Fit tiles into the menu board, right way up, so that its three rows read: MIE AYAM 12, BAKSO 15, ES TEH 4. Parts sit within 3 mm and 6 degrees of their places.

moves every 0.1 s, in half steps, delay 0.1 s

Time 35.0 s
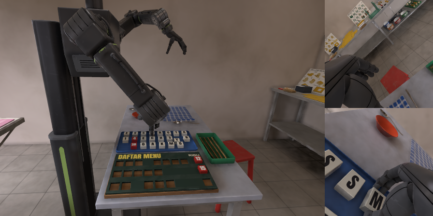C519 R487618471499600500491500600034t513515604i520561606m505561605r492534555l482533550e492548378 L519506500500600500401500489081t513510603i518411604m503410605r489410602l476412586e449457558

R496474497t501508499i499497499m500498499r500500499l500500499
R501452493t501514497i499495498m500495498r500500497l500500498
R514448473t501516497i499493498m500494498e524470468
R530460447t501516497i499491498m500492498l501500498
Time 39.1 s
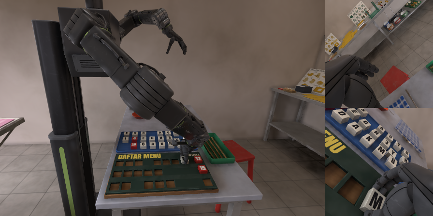C519 R527615406499600500492500600032t513515605i520560606m505560606r491536547l482535542e491526341 L519506500500600500401500489081t513510603i518411604m503410605r489410602l476412586e449457558

R499478498t500498500i500502500m500502500
R495464503t500498500i500502500m500502500
R478462518t500496500i500506500m500505500r500500501l500500501
R457468539t500498500r500498502l500499503
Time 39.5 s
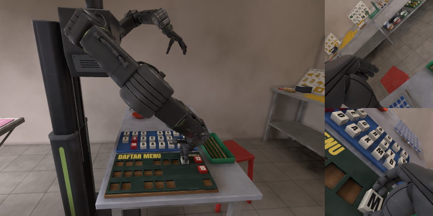C519 R527612406499600500492500600037t512513605i520562606m505562606r491535547l482535542e491525339 L519506500500600500401500489081t513510603i518411604m503410605r489410602l476412586e449457558

R432480560500498500500r500499505l501497503
R414486578500496500500l500499503
R402494591t500501500e523502524
R397498593500496500500r500500502l500500501
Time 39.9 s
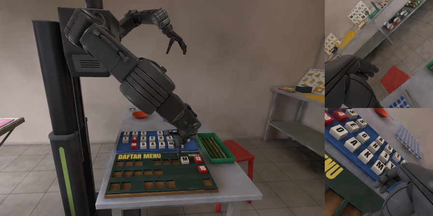C519 R518608414500600500491500600044t512511605i520567606m505567606r492534552l482533546e492522339 L519506500500600500401500489081t513510603i518411604m503410605r489410602l476412586e449457558

R395504594502496499500l500500501
R396510592502496499500i500499500r500500502l500500501
R406516584502496499500r500500502l500500501
R422520572l501500501
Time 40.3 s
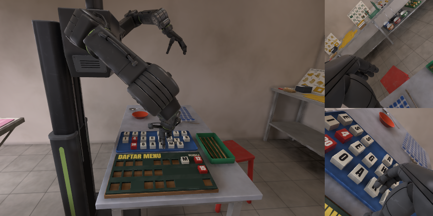C519 R501609429500600500488500599043t512512605i520567606m505567606r492534554l481533547e495527344 L519506500500600500401500489081t513510603i518411604m503410605r489410602l476412586e449457558

R447516546r500500501l501500501
Rl500500501
R490502507l500500501
Rl500500501
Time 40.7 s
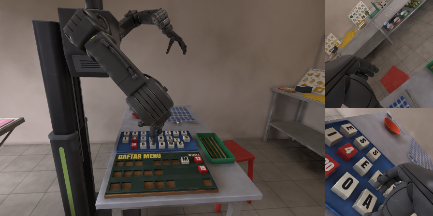C519 R491612438500600500487500599042t512512605i520567606m505567606r492534555l482533549e492535350 L519506500500600500401500489081t513510603i518411604m503410605r489410602l476412586e449457558

hold
hold
R498510496
R497522495501502502500
R496532496
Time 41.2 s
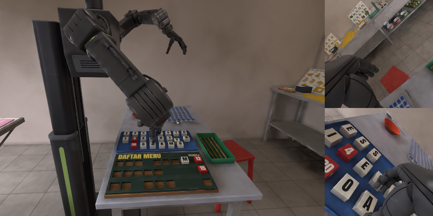C519 R491612439500600500487500599042t512512605i520567606m505567606r492534555l482533549e492535350 L519506500500600500401500489081t513510603i518411604m503410605r489410602l476412586e449457558

R496532497
R497524499500502500500
hold
hold
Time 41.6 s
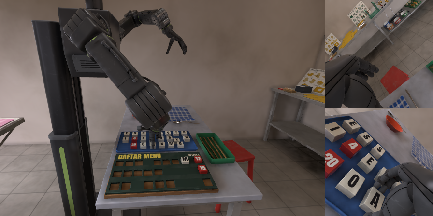C519 R491617438499600500488500599042t512512605i520567606m505567606r492534555l482533549e491537351 L519506500500600500401500489081t513510603i518411604m503410605r489410602l476412586e449457558

hold
hold
Rt500505500i500494500m500495500
hold
Rt500505500i500493500m500494500
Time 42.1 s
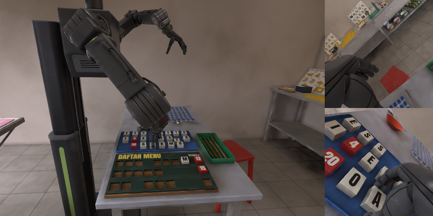C519 R491618438499600500489500599040t512513605i520565606m505566606r492534555l482533549e491537351 L519506500500600500401500489081t513510603i518411604m503410605r489410602l476412586e449457558

R499494498499500498500i500493500m500494500
R499472498t500502499i500497499m500499499
R501450497t501509498i499496498m500498498r500500499
R514448482t502516497i499495498m500496498r500500498l501500498
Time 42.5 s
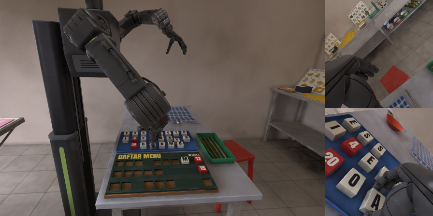C519 R490617438500600500489500599033t512514605i520559606m505560606r492534555l482533549e491537351 L519506500500600500401500489081t513510603i518411604m503410605r489410602l476412586e449457558

R530458461t502518496i499492498m500494498r500500497
R546470435t501516497
R562476418500502500500m499493499r500500498l500500498
R570482407r500500498
